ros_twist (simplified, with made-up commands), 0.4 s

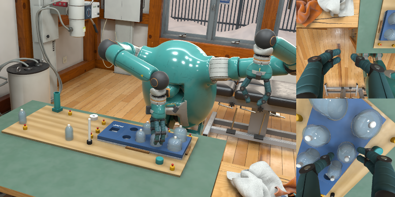R 511 84 65, 0 1 -100, 79 61 0, 57, tips 0 -38 146, 12 36 147, -12 36 147. L 372 419 243, 1 0 -100, 0 -100 0, 24, tips 0 21 146, 12 -20 147, -12 -20 147. Base. Camera 1638 483 690, -87 -34 -36, -39 92 6

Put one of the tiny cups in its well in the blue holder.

right_twist: {linear: {x: 0.042, y: -0.144, z: 0.131}, angular: {x: 0.00, y: 0.00, z: 0.00}}
right_gripper: {position: 0.057}
right_thumb: {thumb_x: 0.000, thumb_y: 0.000, thumb_z: 0.000}
right_index: {index_x: 0.000, index_y: 0.000, index_z: 0.000}
right_middle: {middle_x: 0.000, middle_y: 0.000, middle_z: 0.000}
left_twist: {linear: {x: 0.000, y: 0.000, z: 0.000}, angular: {x: 0.00, y: 0.00, z: 0.00}}
left_gripper: {position: 0.025}
left_thumb: {thumb_x: 0.000, thumb_y: 0.000, thumb_z: 0.000}
left_index: {index_x: 0.000, index_y: 0.000, index_z: 0.000}
left_middle: {middle_x: 0.000, middle_y: 0.000, middle_z: 0.000}
cmd_vel: {linear: {x: 0.000, y: 0.000}, angular: {z: 0.000}}
